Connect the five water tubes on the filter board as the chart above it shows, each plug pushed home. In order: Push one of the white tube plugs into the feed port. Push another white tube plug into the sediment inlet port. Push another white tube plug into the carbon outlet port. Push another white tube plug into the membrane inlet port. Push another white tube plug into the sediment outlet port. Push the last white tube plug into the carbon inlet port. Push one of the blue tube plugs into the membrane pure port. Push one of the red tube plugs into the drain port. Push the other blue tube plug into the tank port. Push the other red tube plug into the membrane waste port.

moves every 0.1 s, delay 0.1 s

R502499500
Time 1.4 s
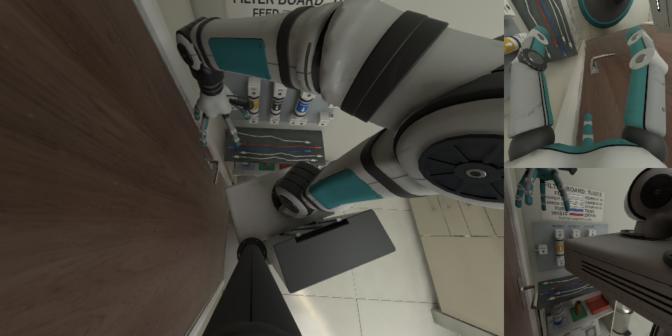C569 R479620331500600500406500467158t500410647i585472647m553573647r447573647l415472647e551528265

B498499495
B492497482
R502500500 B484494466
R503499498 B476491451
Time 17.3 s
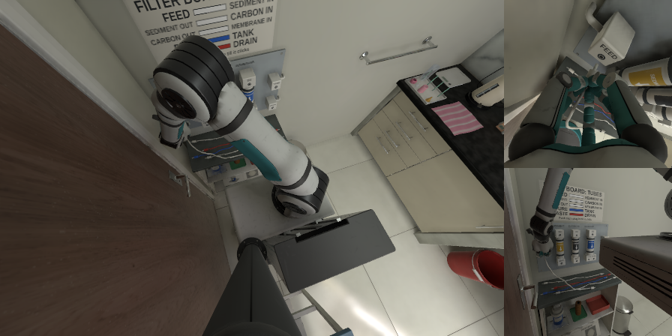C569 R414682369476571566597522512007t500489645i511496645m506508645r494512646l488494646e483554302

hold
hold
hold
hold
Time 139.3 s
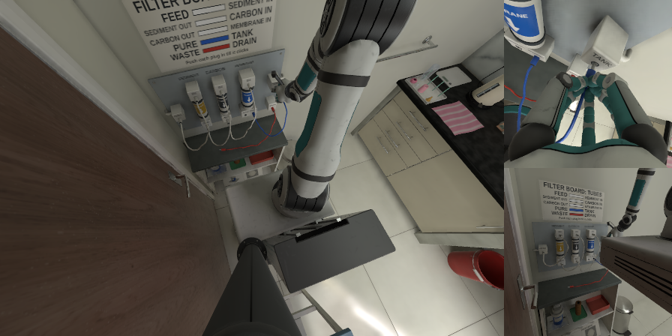C569 R538670417481571568597522505007t500489645i510497645m506508645r495512646l487495645e544540320

R499498503503500500500
R498497504
R498497505503500501500
R498498506503500501500
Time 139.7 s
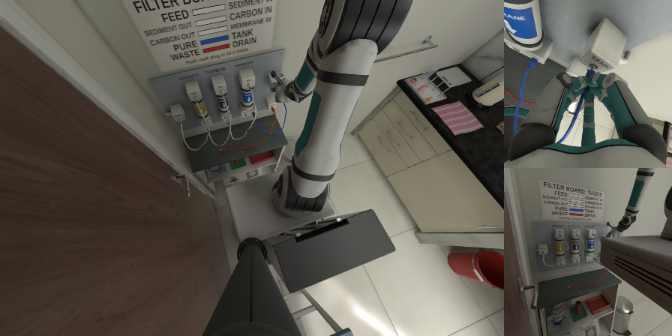C569 R537670419481569570597522505007t500489645i510497645m506508645r494512646l487495645e544540322

R498499506
R497498507502500501500
R497498508503500501500
R497497510
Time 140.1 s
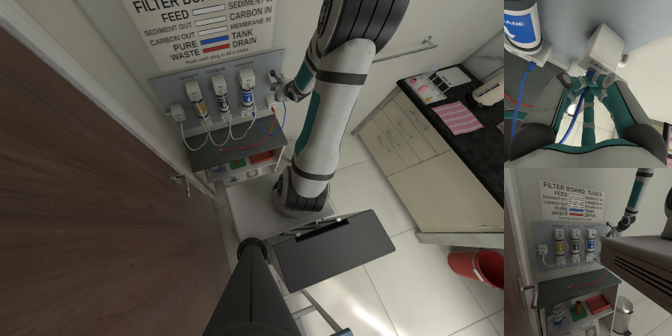C569 R537670421480567571597523505007t500490645i510497645m506508645r493512646l486496645e544541323

R497497512
R497497511
R498497509
R498496508
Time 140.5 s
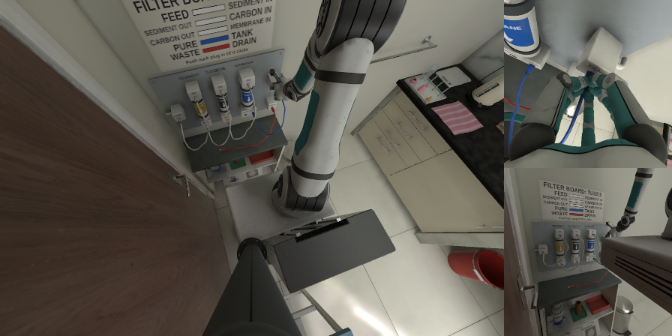C569 R536669422480567572597523505007t500490645i510497645m505508645r492513647l485496646e543541324

R498496507
R499498503
R501500499
R502501496501500500500
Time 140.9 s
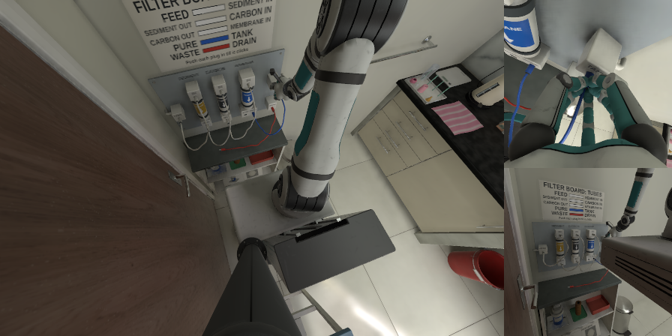C569 R536669422480567572597523505007t500490645i510497645m504508645r492513647l485495646e544541323

R502501495500500500500
R501500496499500500500
R501500496
Rt500504498i493502496m497495496r504491495l507504496
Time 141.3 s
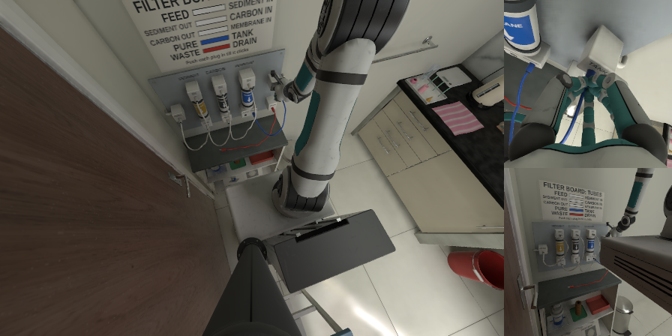C569 R537670420480567572597523505006t500490645i510497645m505508645r494512646l487494645e544541322

R501499497t500505498i492503496m496494496r505490494l508504496
Rt500506497i491503495m495493495r505489493l509505495
Rt500506497i490503494m495492495r506488493l510505494
Rt500507496i489504493m494491494r507487492l511505493
Rt500508495i488504492m493491493r507486491l512506492
Ri487504492m493491493l512506492
R501499499501500500500t500501497i494502495m498497496r503492494l506504495
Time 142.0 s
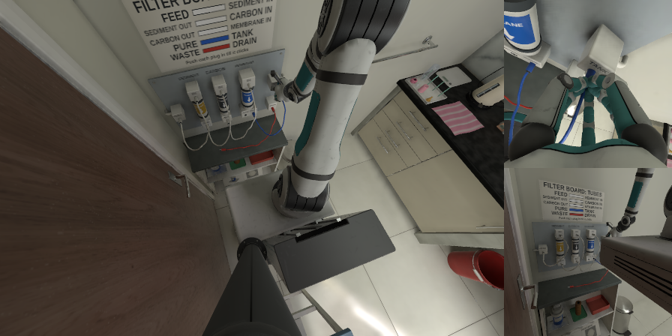C569 R537670420480567572597523505003t500491645i510497645m505507644r494511646l489495645e544541322

R500499501t500489501i507498500m506508501r495504499l494500500
R500499500501500500500t500482502i516495502m511515503r490511501l486497502
Rt500483503i516495503m511515503r489512501l485497502
Ri512496502r490510501l487497502
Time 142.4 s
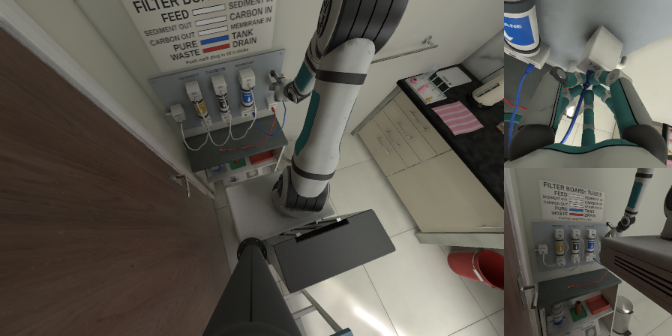C569 R537670421480566572597523506024t500478646i518494645m511515646r489517646l481493646e544541323

Rr496505500l494498500
Rt500499500r499501500
R500498499
R501493498l501500500
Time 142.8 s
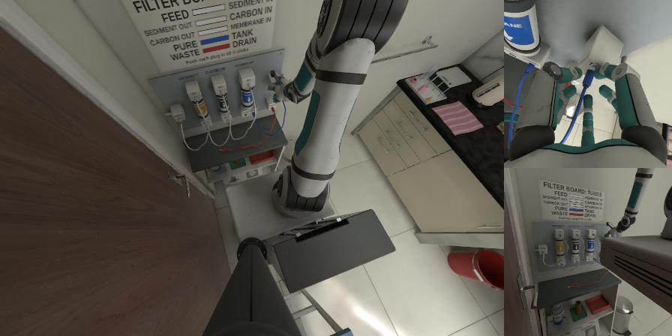C569 R537670421480566573597523506041t500472647i527491647m517523647r483523646l472491646e544541323

R501488496
R502485493
R503485490
R504484487
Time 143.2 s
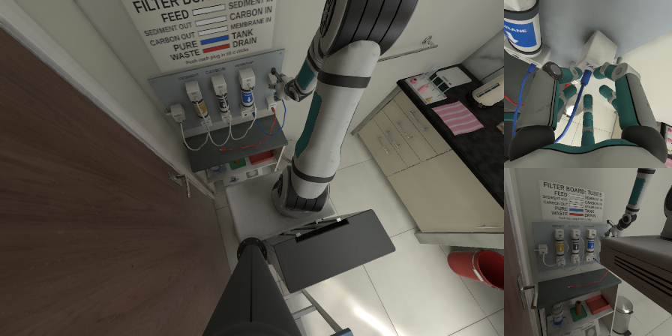C569 R537665419480566573597523506041t500472647i527491647m517523647r483523646l473491646e544539319

R504484483500499501500
R502485476500494501500
R500489469499488501500
R497495467498484501500
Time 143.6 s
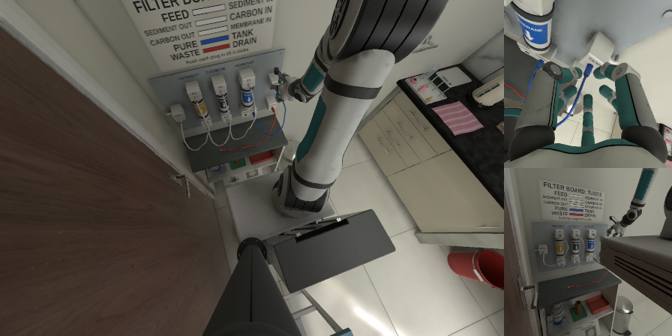C569 R538659410475566571596524512041t500472647i527491647m517523647r483523646l473491646e544534310

R495502467498482501500
R491514467498482501500
R486526467498482501500
R483534469498484501500
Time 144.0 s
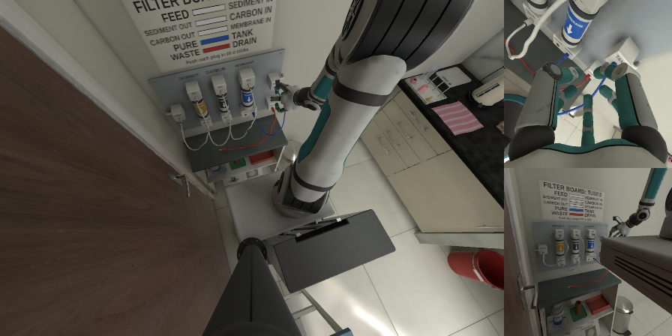C569 R533664394456567559589525538041t500472647i527491647m517523647r483523646l473491646e548534308

R483538471498486501500
R483540473498487501500
R482542474499488501500
R482543475499489500500
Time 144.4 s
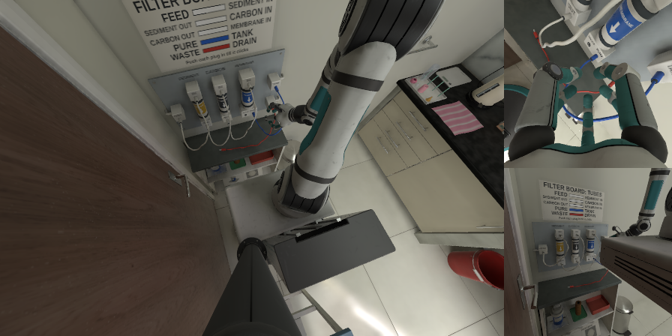C569 R527679383445568549581527552041t500472647i527491647m517523647r483523646l473491646e551539318

R482543475499490500500
R482543476499491500500
R481543477499491500500
R480543479499490500500
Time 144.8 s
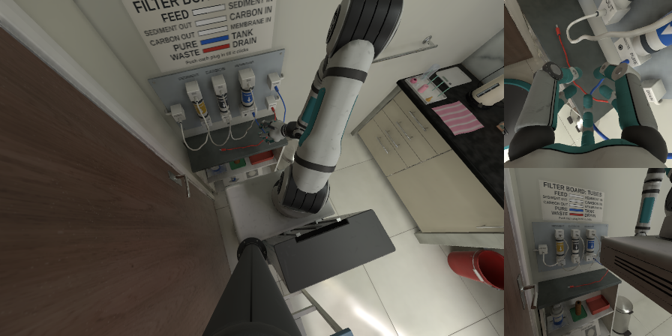C569 R518698372439569539572528563041t500472647i527491647m517523647r483523646l473491646e554552335

R478543480499490499500
R476542482500491499500
R473541484500491500500
R470539489500491499500
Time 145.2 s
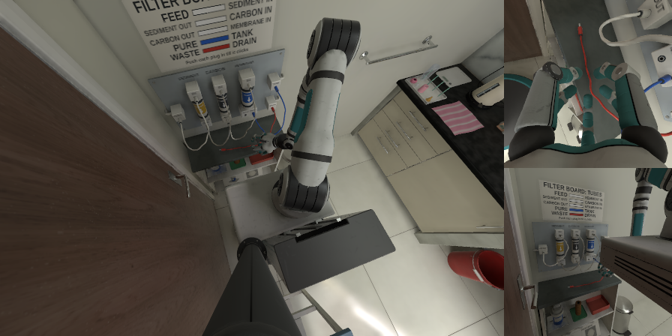C569 R506720363434569528561528574041t500472647i527491647m517523647r483523646l473491646e549575353

R468536494501491499500
R465530501501492499500
R462524507501494498500
R461518512502495498500
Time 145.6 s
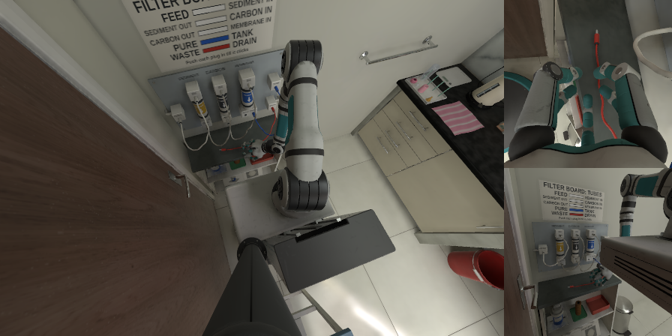C569 R491734363432570521552526581041t500472647i527491647m517523647r483523646l473491646e533588359

R462514516503495499500
R466511517503496499500
R472509514502497499500
R482505509501498499500
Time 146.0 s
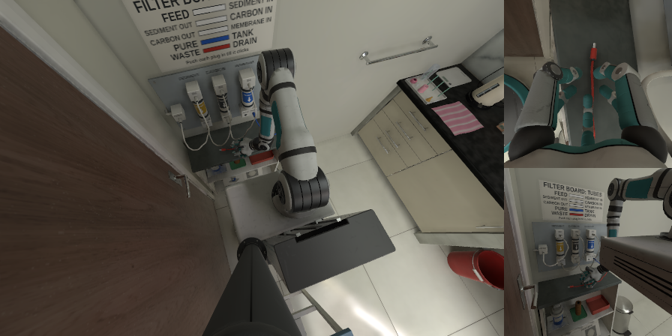C569 R476739370432571519547522585041t500472647i527491647m517523647r483523646l473491646e519593358

R491502504
R497500501500499500500
hold
hold
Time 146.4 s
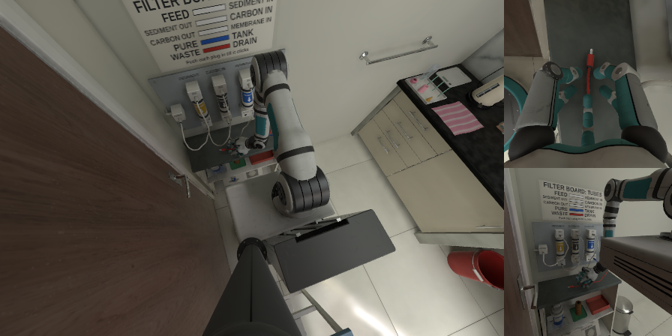C569 R473740371432571518546522586041t500472647i527491647m517523647r483523646l473491646e517594358

hold
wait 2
R493500503500498500500t500502500i498501500m499498500r501499500l501501500
R484501507501496500500t500506500i495502500m497496500r503496500l504502500
R480502508501495500500m497496500
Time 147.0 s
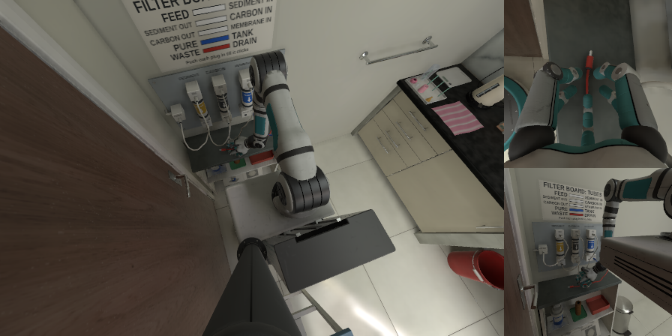C569 R471740372432571517544522587039t500473647i526491647m516522647r484523646l474491646e516594358

R481503507500495500500t500502500i498501500m499499500r501498500l502501500
R484505506500496500500t500506497i492503496m495493496r505493497l508502497
R487507505500497500500t500501500i499500500m499499500r501499500l502500500
R490508503500498500500
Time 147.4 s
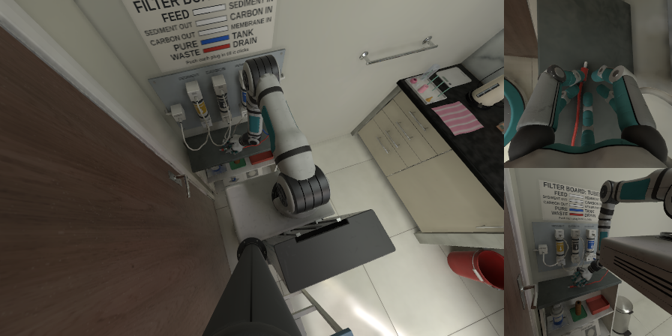C569 R462743375431571513538521590025t500480645i519494645m512516645r488517645l480493645e510597356

R494508501t500498501
R496508499
R497509500t500499500
R498508500
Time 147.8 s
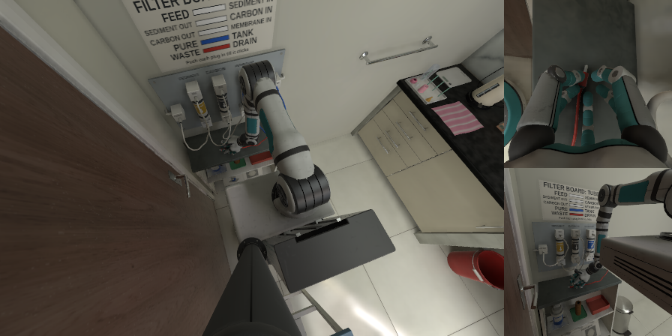C569 R460747376430571512538521590029t500478646i521493647m513518647r487518646l479493646e508601357

R499506500
R500502500
hold
hold
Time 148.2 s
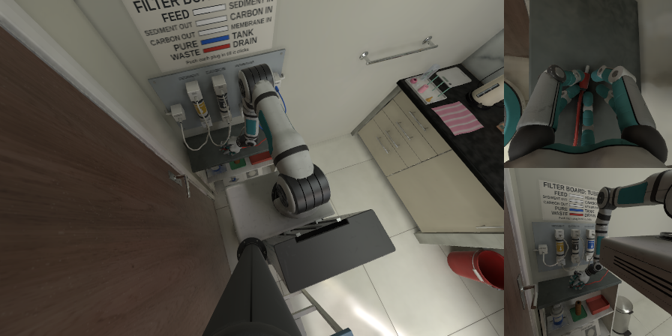C569 R459749376431571512538521590029t500477647i521493647m513518647r487518646l479493646e508603357

hold
hold
R502499500
hold
R501499500
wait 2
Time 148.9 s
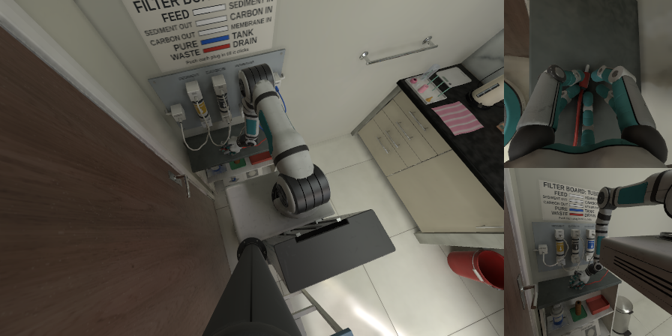C569 R460749376431571512538521590029t500477647i521493647m513518647r487518646l479493646e508603357

hold
R501500499500500499500t500502500i498501500m499499500r501499500l501501500
R501501499500500498500t500505500i495502500m497496500r503496500l504502500
R500502500499500498500t500508500i492503500m495493500r505493500l508503500
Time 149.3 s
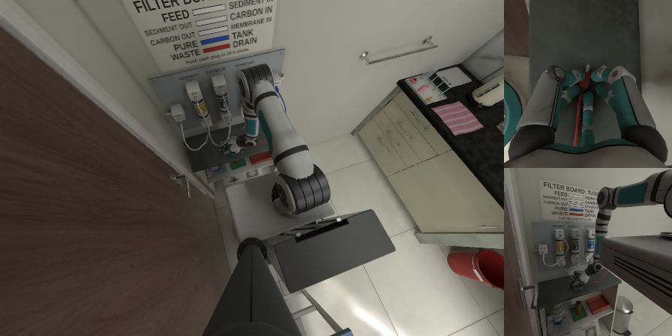C569 R459749376431572512538521590028t500478647i521493647m513518647r487518646l479493646e508603357

R500502500499500498500t500506500i495502500m497495500r506492500l509503500
R501502499500500498500t500505500i494502500m497495500r503496500l499500500
R500501499500500498500t500502499i498500499m499498499r500498499l501501499
R500501499t500506497i491503495m494492495r504492495l508504495
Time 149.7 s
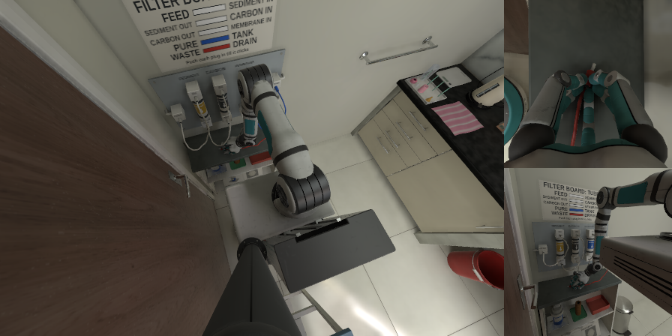C569 R459750376433574512539520590013t500486647i514496647m509512647r493513647l486493646e507603356

hold
Rl507504497
R501497500
R502488499
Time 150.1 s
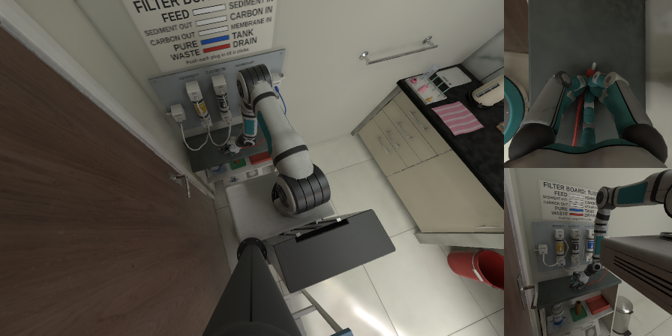C569 R459751376434574512539520590008t500488645i510496645m507509645r494512646l488494645e506603356

R504479498
R511480495499502500500
R520487491498504500500t500500502i501500502m500500502r497500501l497501502
R526492489498505500500t500502499i496502498m497496498r502493497l505503498
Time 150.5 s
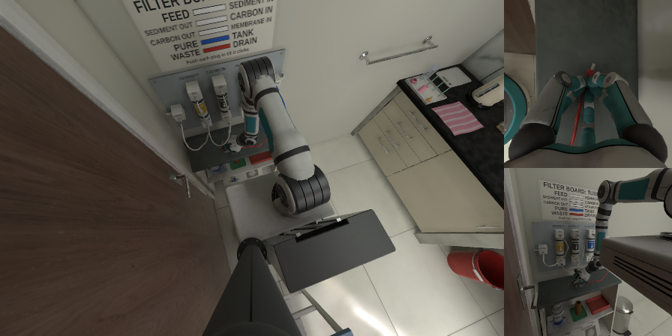C569 R463744375434574513541521589008t500489645i510496645m507509645r494512646l488495645e508597356

R528495488498505500500t500503498i495502497m496495497l506504497
R529497488498505501500t500501500i500501500m499500500r499497499l500501500
R530498486498505501500t500504498i494502497m496495496r502493496l506503496
R532499485498506501500
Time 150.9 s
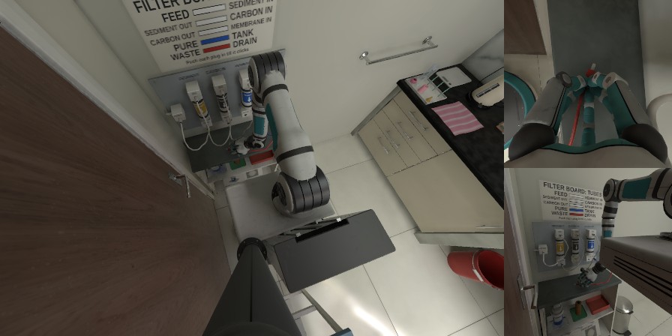C569 R474742370435574516547524585009t500488646i511496646m507509646r494513647l487494646e515594357

R533499486498506501500t500500501i500500501m500500501r499497500l499501501
R534500485498506501500t500503499i496502498m497496498r502493497l505503498
R535500485498506501500t500504498i494502497m496495497r503492496l506503497
R537500484497507502500t500505497i492502496m495493496r504491495l508504496
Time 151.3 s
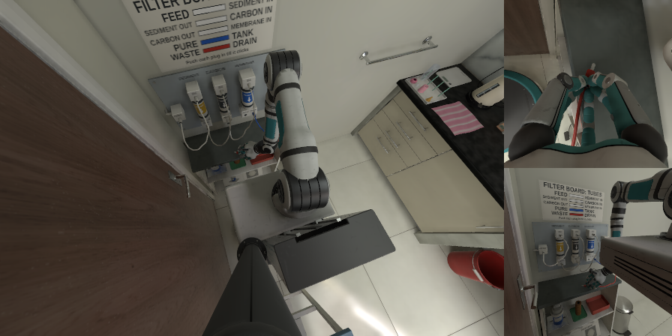C569 R489742364435574519555527579008t500489646i511497646m506509646r494512647l487495647e527594360

R539500484497509502500i493502496
R540500484496511503500
R539499485494512504500t500498501i501500501m500500501r498498500l499501501
R533497490492514505500t500502499i496501498m498497498r501494497l504503498
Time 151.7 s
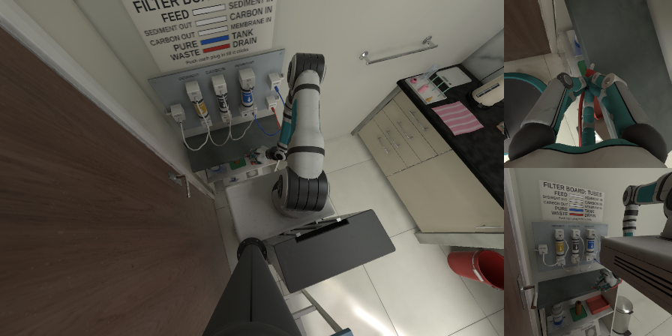C569 R505742358436572525564534569006t500490646i510497646m506508646r494512647l488495646e545597361

R524496495491514506500t500504498i494502497m496495496r503493496l506503496
R513496501491514507500t500501500i500501500m500500499r500496499l503502499
R504495505491514508500m501501500r500495499l503502500
R496494509491513508500l503503500
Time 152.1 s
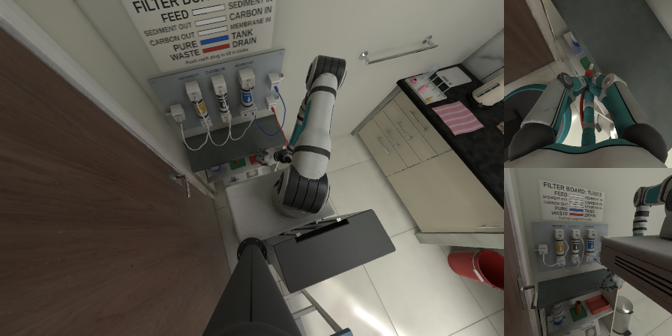C569 R514741357434570529573548549008t500489646i511496647m506509646r494513647l487495647e560598359

R491494512492513509500i499500500r500493499l504503499
R485493515492513510500r500493498l505503499
R482492516492513510500r500492498l505504498
R480490519493513510500r500492497
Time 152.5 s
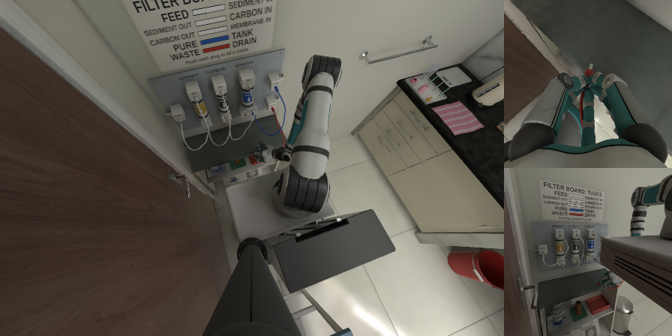C569 R508738364431564534572565524009t500488647i512496647m507510647r494512649l487495649e554598360

R481488521493513510500r499491496l505504497
R482483526494513510500l506504496
R484478530496513509500r499491495l506505496
R489473531499512506500r499490495l506505496
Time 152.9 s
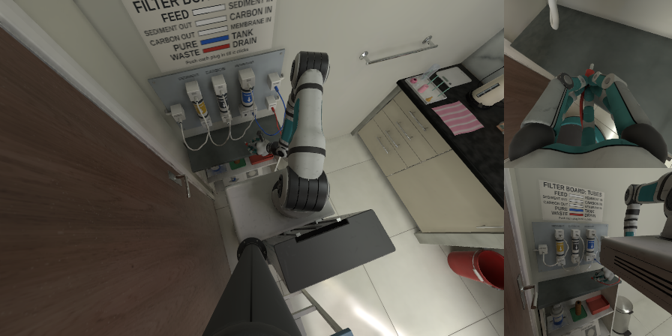C569 R500731375430558542565576504009t500488647i512496647m508510647r494512648l488495648e545594361

R496469532501509502500l506505496
R502468530503506498500r499489495l506505496
R506468528504504496500r498489495
R507471525504503495500l506505496
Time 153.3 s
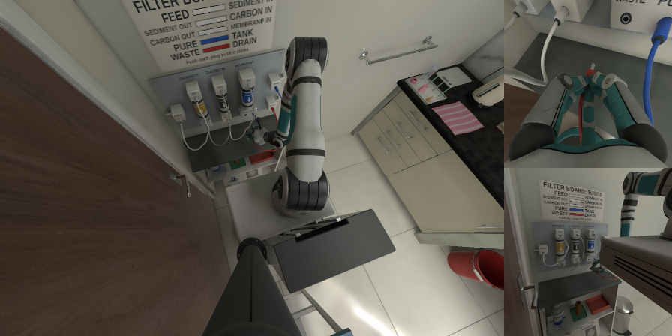C569 R499718389435557551566575500008t500488647i512496647m508510647r494511647l488495647e540580356

R506475521503502496500r498489495l507506496
R504484513502501497500r498488495
R503492507l507506495
hold
